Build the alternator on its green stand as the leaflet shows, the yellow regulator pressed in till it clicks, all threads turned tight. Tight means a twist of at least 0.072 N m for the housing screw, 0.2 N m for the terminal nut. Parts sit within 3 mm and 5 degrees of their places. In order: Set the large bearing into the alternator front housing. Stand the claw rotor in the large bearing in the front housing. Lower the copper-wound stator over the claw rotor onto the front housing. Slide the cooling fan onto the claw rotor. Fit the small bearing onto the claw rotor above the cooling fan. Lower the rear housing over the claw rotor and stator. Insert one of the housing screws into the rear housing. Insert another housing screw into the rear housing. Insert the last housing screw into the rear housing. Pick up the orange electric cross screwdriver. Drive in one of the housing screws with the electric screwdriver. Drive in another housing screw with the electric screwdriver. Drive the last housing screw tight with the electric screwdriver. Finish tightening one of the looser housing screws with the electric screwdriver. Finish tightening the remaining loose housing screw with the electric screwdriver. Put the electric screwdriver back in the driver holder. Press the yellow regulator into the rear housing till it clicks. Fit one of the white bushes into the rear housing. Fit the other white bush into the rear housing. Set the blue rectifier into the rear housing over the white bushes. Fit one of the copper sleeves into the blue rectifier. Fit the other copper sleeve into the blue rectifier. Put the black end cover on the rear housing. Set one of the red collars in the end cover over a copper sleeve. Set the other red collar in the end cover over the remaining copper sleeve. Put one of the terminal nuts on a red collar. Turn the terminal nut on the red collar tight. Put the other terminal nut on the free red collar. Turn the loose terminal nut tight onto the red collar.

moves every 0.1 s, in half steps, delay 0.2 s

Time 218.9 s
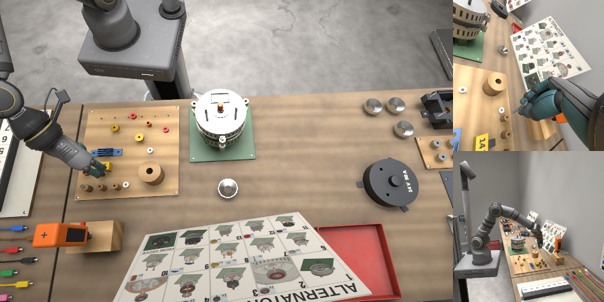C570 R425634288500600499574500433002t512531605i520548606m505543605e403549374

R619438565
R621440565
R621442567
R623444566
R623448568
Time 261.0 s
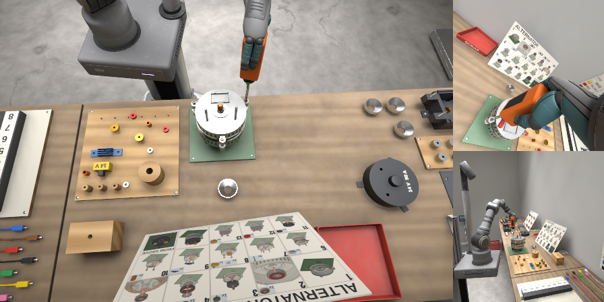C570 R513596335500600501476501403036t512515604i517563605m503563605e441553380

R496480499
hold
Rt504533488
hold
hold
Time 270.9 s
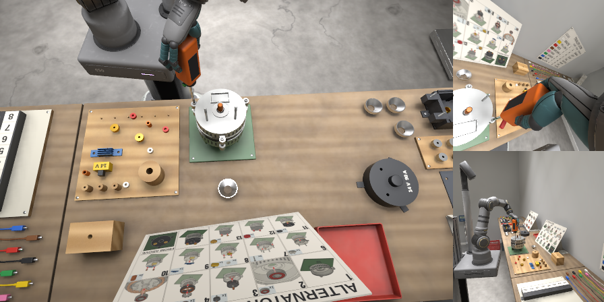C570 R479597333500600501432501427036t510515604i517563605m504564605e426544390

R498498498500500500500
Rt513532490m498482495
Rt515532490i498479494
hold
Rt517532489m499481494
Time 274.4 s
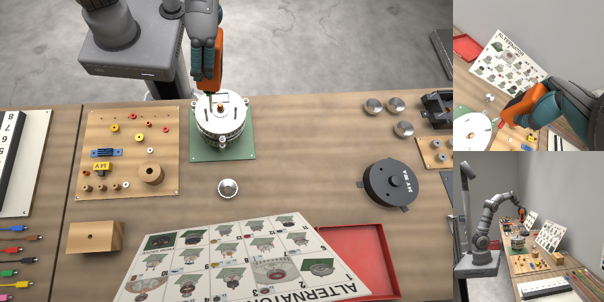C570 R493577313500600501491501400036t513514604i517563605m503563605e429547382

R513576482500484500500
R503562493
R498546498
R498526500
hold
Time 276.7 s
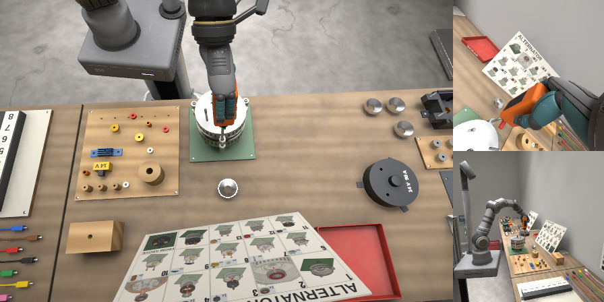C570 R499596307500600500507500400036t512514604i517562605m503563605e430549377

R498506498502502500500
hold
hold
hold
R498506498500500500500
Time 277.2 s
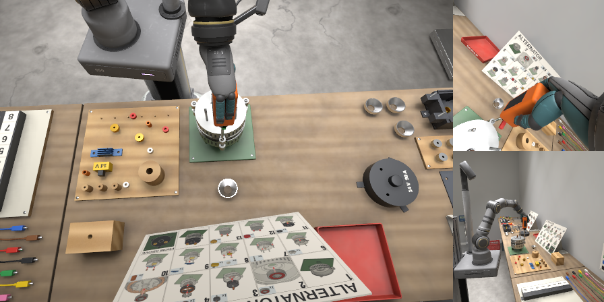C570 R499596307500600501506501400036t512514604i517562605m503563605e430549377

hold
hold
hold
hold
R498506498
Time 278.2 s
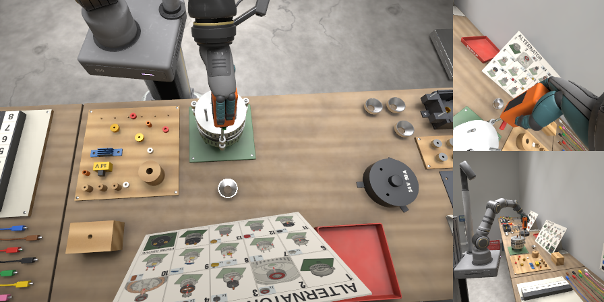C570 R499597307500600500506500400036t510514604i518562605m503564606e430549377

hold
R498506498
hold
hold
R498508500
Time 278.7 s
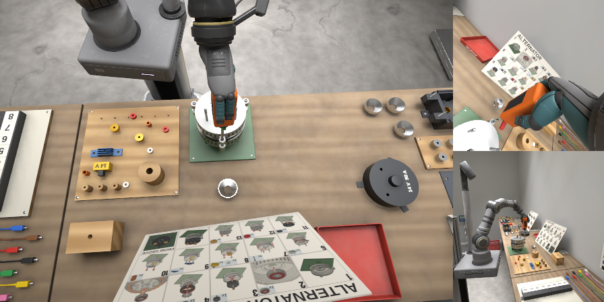C570 R499597307500600500506500400036t511514604i518562605m503564606e430549378

hold
R498506500t507534488
hold
hold
hold
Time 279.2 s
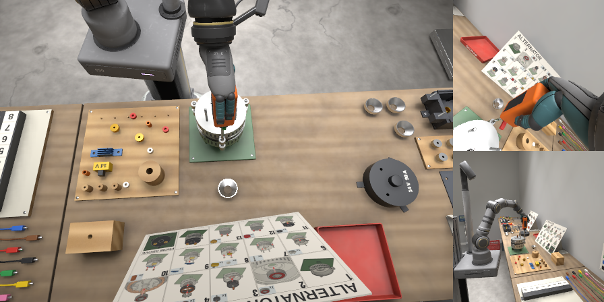C570 R499597307500600500506500400036t511514604i518562605m503564606e430549378

hold
R498508498502502500500
hold
R498506498
R498506500
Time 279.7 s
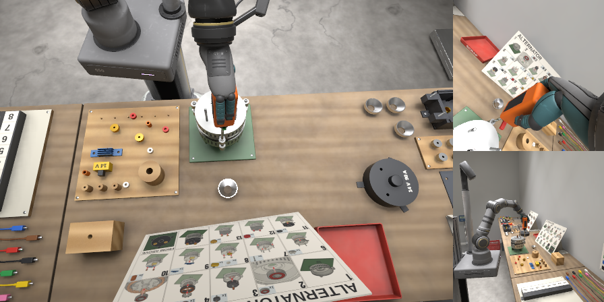C570 R499597307500600500506500400036t511514604i518562605m504564606e430549377

Rt508534488m500485495
hold
hold
hold
R498508500t510534488
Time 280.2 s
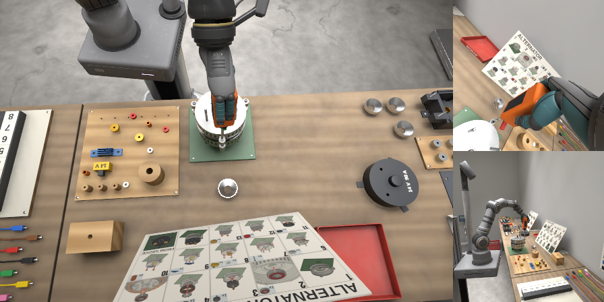C570 R499597307500600500506500400036t510515604i518562605m504564606e430549377

hold
R498498498500500500500
Rt516533489
hold
Rt517534488m499483494
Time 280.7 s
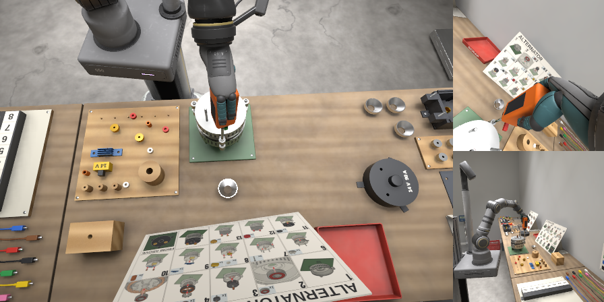C570 R499597307501600500508500400036t506515604i519561605m505566606e429549378

hold
Rt518534488
R496496499500498500500
R496492499500486500500t519534487
R496490499500478500500
R498488500500476500500
R498488500500478500500
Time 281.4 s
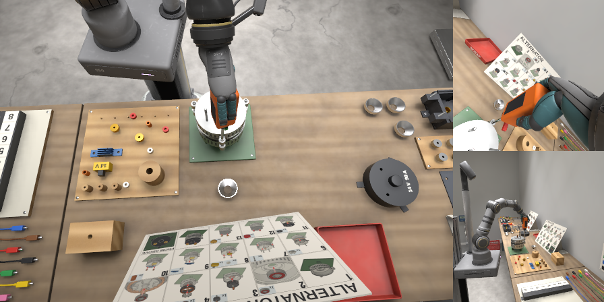C570 R499597307501600500512500401036t508515604i519561605m505565605e429549378

R498486500500480500500
R498484500498482500500
R498480500498484498500t513535487i498478493m499486495
R498478502498488498500
Rt500534488i499478493m500487496
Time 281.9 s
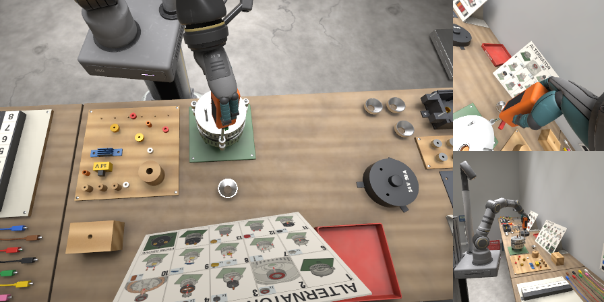C570 R499596306500600501530501404036t515514604i518562605m504563605e426548378

hold
hold
hold
hold
hold
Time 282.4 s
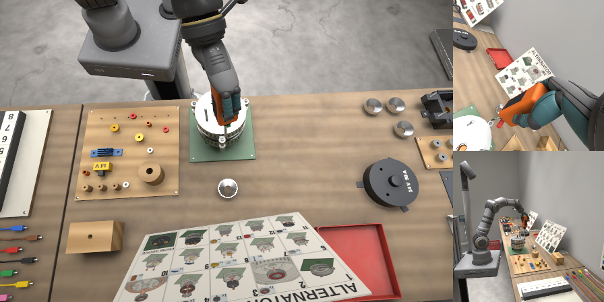C570 R499593307501600500535500406036t515514604i518562605m503563605e425547379

hold
R496500501502498500500
R496502501
Rt503534488
hold
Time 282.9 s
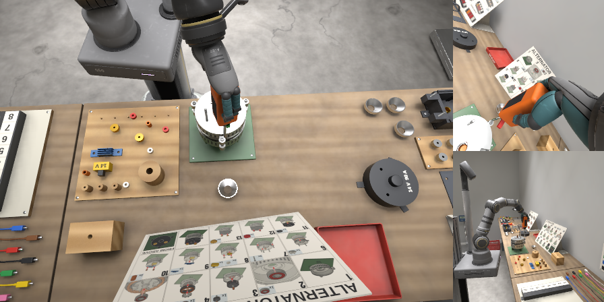C570 R499594307500600501535500406036t514514604i518562605m504563605e425547379

hold
R496492499
R496478501
R498458502
R502430512500504500500
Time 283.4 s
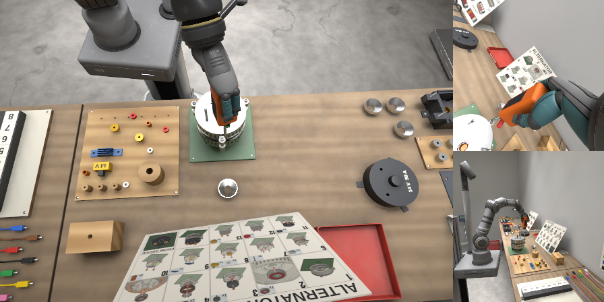C570 R499595307500600501536501407036t515514604i518562605m504563605e425547379

R510412523500508500500
R522408547500514498500
R535422573500520498500
R547454599500528498500
R554488613500534498500
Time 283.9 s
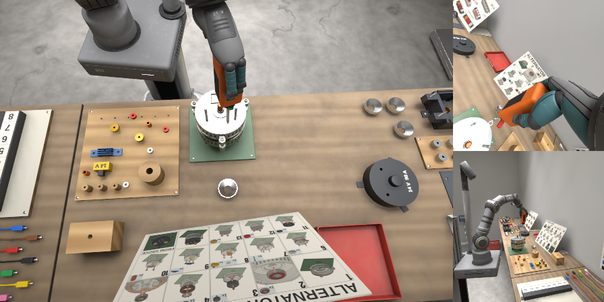C570 R501580312501600501531501405036t515514604i518562605m504563605e427547379

R551530607500532498500
R541558588498528498500t504534488
R526574558500518500500
R514574532500510500500
R504564513
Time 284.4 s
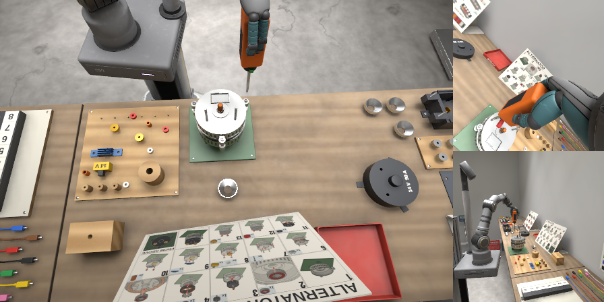C570 R512582333502600500510499400036t516514605i518562605m504562605e432547385

R499548504
R498526500
hold
R498500498
hold
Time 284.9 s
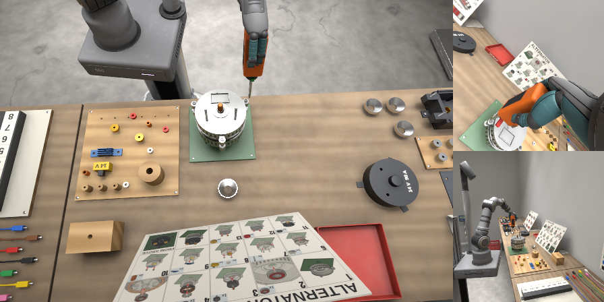C570 R513594336502600500507500400036t517514605i518562605m504562605e433547386

hold
hold
Rt500534488
R498494498
R498492498
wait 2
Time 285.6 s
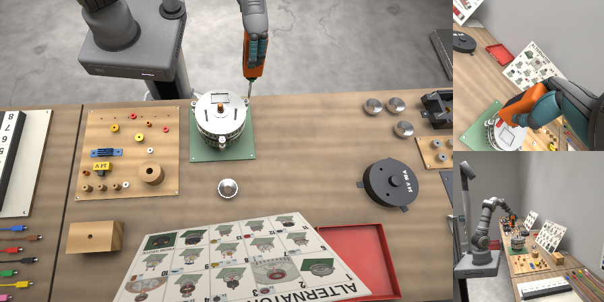C570 R513594335502600500507500400036t516514605i518562605m504562605e433547385

hold
R491504497
R485508496500502500500
R485508496
hold
hold
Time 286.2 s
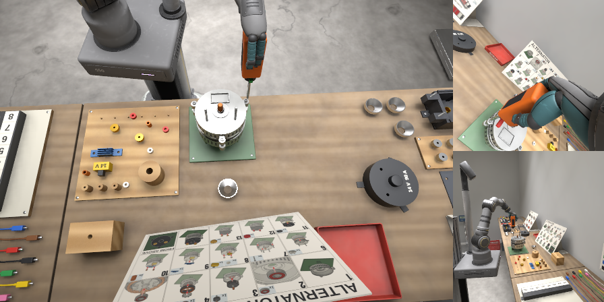C570 R512595335502600500506500400036t516514605i518562605m504562605e432547386

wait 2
R498500500
R498504500
R498508500
R498510498
R498510498
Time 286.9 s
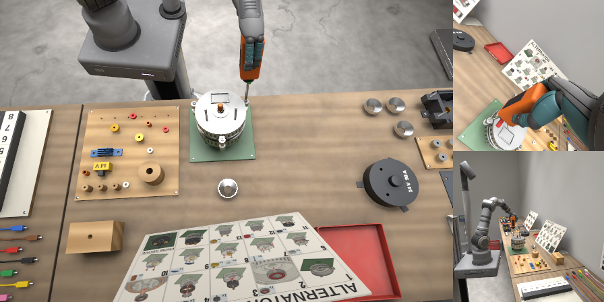C570 R512596335502600500506500400036t516514605i518562605m504562605e432547386

R498512498
R498510498
R498508498
R498506498
hold
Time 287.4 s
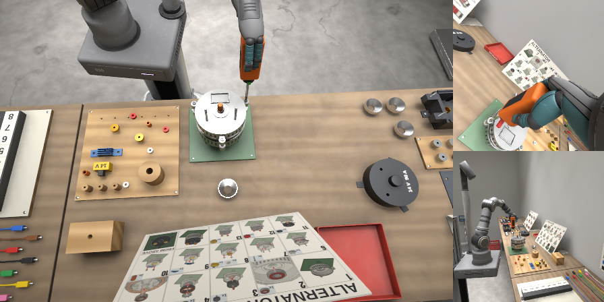C570 R512596335502600499506499400035t516514604i518562605m504562605e432547386

hold
hold
hold
R496508499
hold
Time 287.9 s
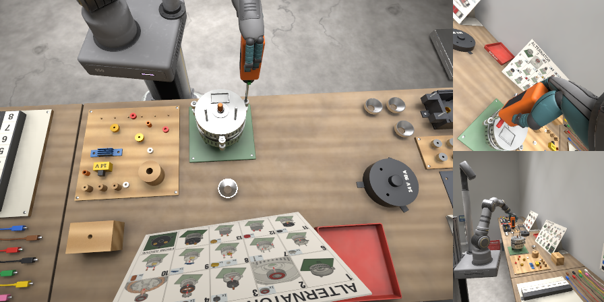C570 R512596335502600500506499400036t516514604i518562605m504562605e432547386

R496506499500502500500
R498506498
hold
hold
hold
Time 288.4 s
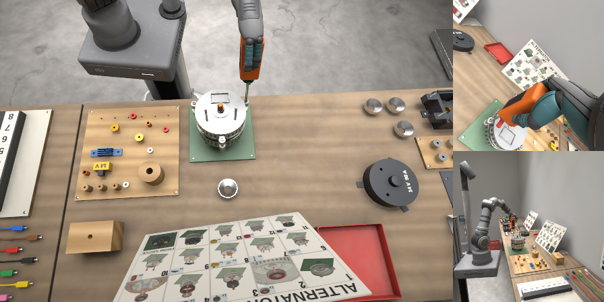C570 R512596335503600499506499400036t516514604i518562605m504562605e432547386

hold
hold
R498508498
hold
R498506498
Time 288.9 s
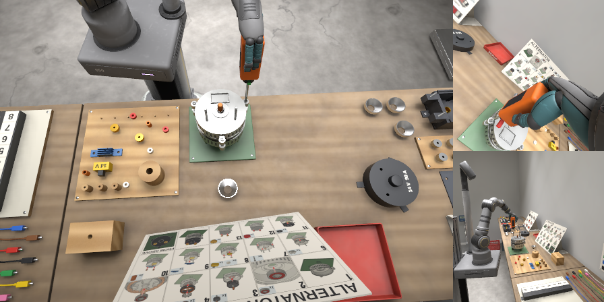C570 R512597335502600499505499400036t516514604i518562605m504562605e432547386

hold
hold
hold
hold
R495508497
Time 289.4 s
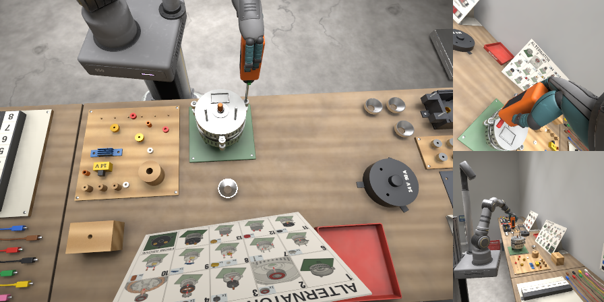C570 R512597335502600499505499400036t516514604i518562605m504562605e432547386

hold
R495506497
R498504498502502500500
R498506498
hold
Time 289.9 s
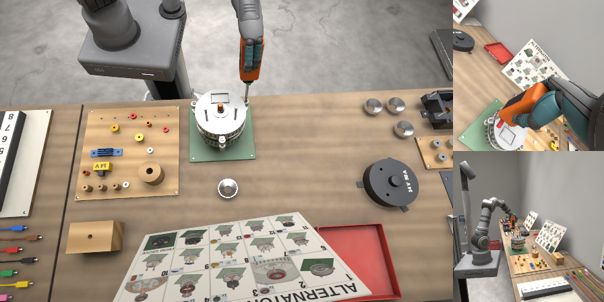C570 R512597335503600499506499400036t515514604i518562605m504562605e432547386

hold
R498498498500500500500t508534488
hold
Rt514534489m498483495
Rt517534488i497479493
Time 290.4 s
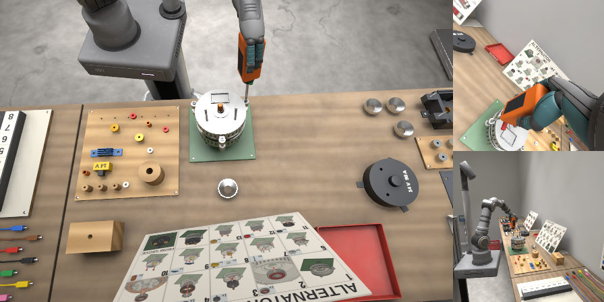C570 R513597335504600499507499400036t506515604i520561605m505566606e432547386

hold
Rt518534488
R494496499502496502500
R494492499502482502500t520535488
R496490499502472502500
R496490499500470502500t519535487i497478493
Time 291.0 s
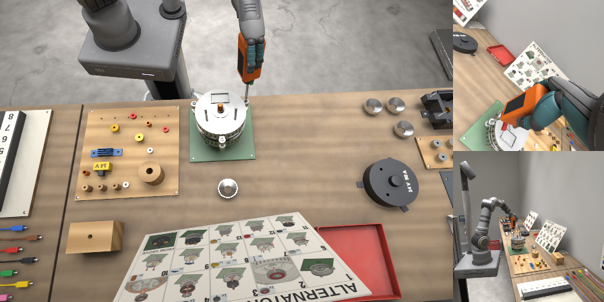C570 R513597335504600499510499401036t507515604i519561605m505566606e431546387

R498488498500472500500
R498486498500476500500
R498484498502478498500t515536486i499478493m500486495
R498480500500480498500
R498478500500486498500
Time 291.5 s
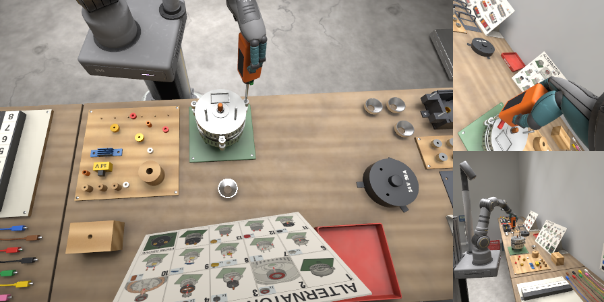C570 R512596335503600501533500405036t515513605i517562605m503563606e427545389

Rt499535488m501488496
hold
hold
hold
hold
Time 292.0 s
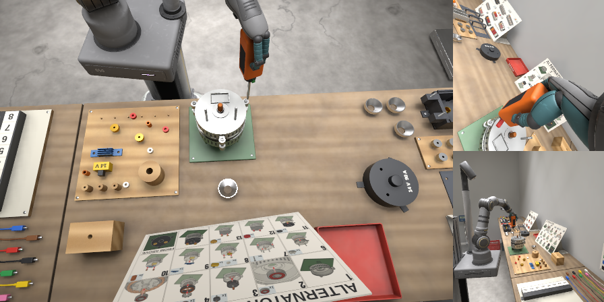C570 R513594335504600500541499409035t517514605i516562605m503562605e426544390

hold
R496500501
R496502501
R496502501
hold
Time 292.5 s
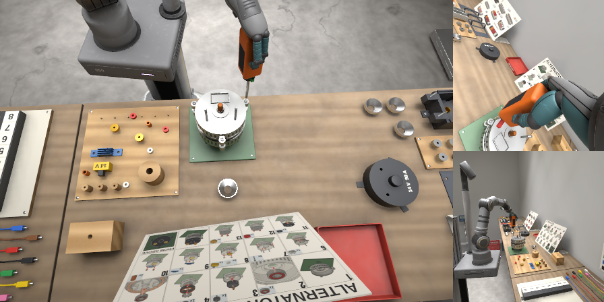C570 R512594335503600501540499408035t516514605i516562605m503562605e426544390

R496498499
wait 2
R495478497
R488458492
R471436474500502500500
R448428454500504500500
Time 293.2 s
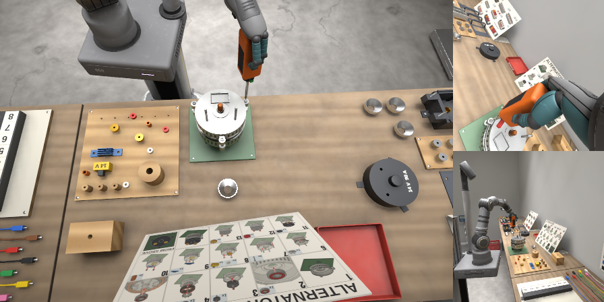C570 R512594335503600501540499408035t516514605i516562605m503562605e426544390

R421438430500508502500
R402456411500510502500
R388478399500512502500
R385494394500510502500
R382506392500510500500t502534488i501478493
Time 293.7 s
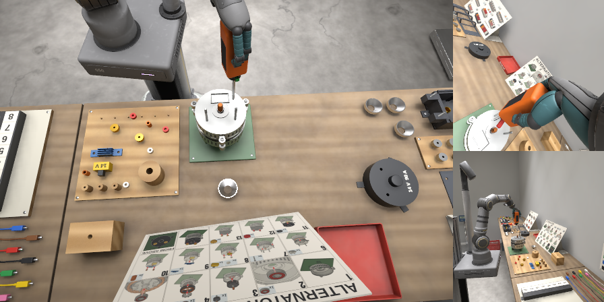C570 R501582325503600501537500407035t516514605i516562605m503562605e422543392

R383512394498512502500
R381516395498512502500
R381518397498512502500
R383518394498512502500
R383520394498512500500
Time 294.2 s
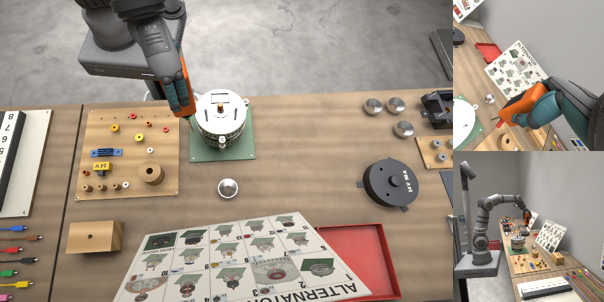C570 R477583303501600500529500404035t517514605i517562605m503562605e419543390

R385522396498512502500
R383524396500512502500
R385526396500512502500
R385528396500512500500
R385534398498512500500
